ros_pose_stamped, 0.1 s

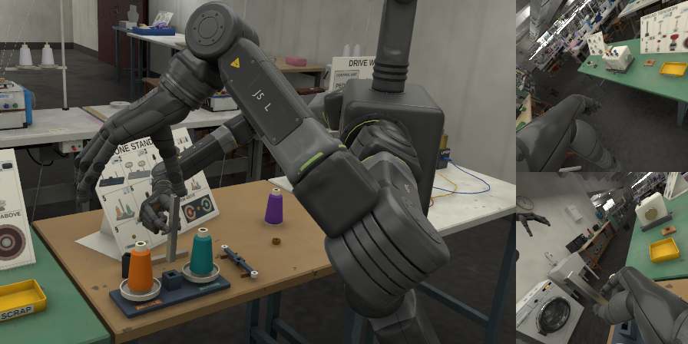R 426 -55 169, -72 63 -30, 66 75 0, 3, tips 15 35 125, 15 61 126, 7 45 64, -10 43 57, -22 42 51. L 332 433 452, 0 -1 -100, -96 -29 1, 96, tips 15 12 123, 21 -106 124, 4 -106 125, -13 -107 122, -28 -104 102. Base. Camera 93 1070 711, 12 -94 -32, -99 -15 7
right_pose: {position: {x: 0.4262, y: -0.0546, z: 0.1690}, orientation: {x: -0.285, y: -0.754, z: -0.207, w: 0.554}}
right_gripper: {position: 0.0026}
right_thumb: {thumb_x: 0.0146, thumb_y: 0.0353, thumb_z: 0.1247}
right_index: {index_x: 0.0154, index_y: 0.0612, index_z: 0.1259}
right_middle: {middle_x: 0.0068, middle_y: 0.0446, middle_z: 0.0635}
right_ring: {ring_x: -0.0099, ring_y: 0.0428, ring_z: 0.0566}
right_little: {little_x: -0.0217, little_y: 0.0417, little_z: 0.0513}
left_pose: {position: {x: 0.3324, y: 0.4329, z: 0.4520}, orientation: {x: 0.805, y: -0.594, z: 0.001, w: 0.004}}
left_gripper: {position: 0.0960}
left_thumb: {thumb_x: 0.0150, thumb_y: 0.0120, thumb_z: 0.1231}
left_index: {index_x: 0.0211, index_y: -0.1057, index_z: 0.1242}
left_middle: {middle_x: 0.0040, middle_y: -0.1062, middle_z: 0.1253}
left_ring: {ring_x: -0.0126, ring_y: -0.1069, ring_z: 0.1215}
left_little: {little_x: -0.0281, little_y: -0.1044, little_z: 0.1022}
base: {forward: 0.0000, left: 0.0000, turn_left: 0.000}

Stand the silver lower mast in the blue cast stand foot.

right_pose: {position: {x: 0.4280, y: -0.0510, z: 0.1514}, orientation: {x: -0.305, y: -0.736, z: -0.230, w: 0.559}}
right_gripper: {position: 0.0000}
right_thumb: {thumb_x: 0.0166, thumb_y: 0.0493, thumb_z: 0.1207}
right_index: {index_x: 0.0174, index_y: 0.0477, index_z: 0.1219}
right_middle: {middle_x: 0.0067, middle_y: 0.0446, middle_z: 0.0638}
right_ring: {ring_x: -0.0103, ring_y: 0.0424, ring_z: 0.0562}
right_little: {little_x: -0.0214, little_y: 0.0415, little_z: 0.0510}
left_pose: {position: {x: 0.3324, y: 0.4332, z: 0.4520}, orientation: {x: 0.805, y: -0.594, z: 0.001, w: 0.004}}
base: {forward: -0.0001, left: -0.0001, turn_left: 0.000}
